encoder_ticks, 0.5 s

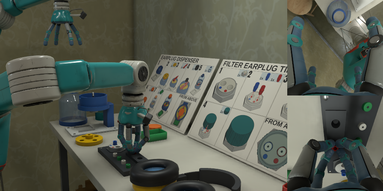R joints 119 112 -109 109 -75 87 73, 379 -520 36, 0 0 -100, -56 83 0, 7, tips 0 -10 122, 9 0 122, 0 11 122, -11 0 122. L joints 158 25 -115 50 -23 105 -40, 419 2 327, 0 0 -100, 0 -100 0, 126, tips 0 73 123, 73 0 123, 0 -73 123, -73 0 123. Torso joints 235. Base. Camera -120 -1205 341, 61 77 -18, 79 -62 -1
3401,3322,808,3285,1195,3033,2876,7,0,-10,122,9,0,122,0,11,122,-11,0,122,3846,2334,745,2619,1784,3245,1595,126,0,73,123,73,0,123,0,-73,123,-73,0,123,235,0,0,2048

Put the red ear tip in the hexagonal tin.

3432,3312,870,3329,1228,3100,2953,0,0,-3,119,0,0,117,0,1,117,-3,0,118,3846,2334,745,2618,1784,3245,1595,126,0,73,123,73,0,123,0,-73,123,-73,0,123,235,0,0,2048
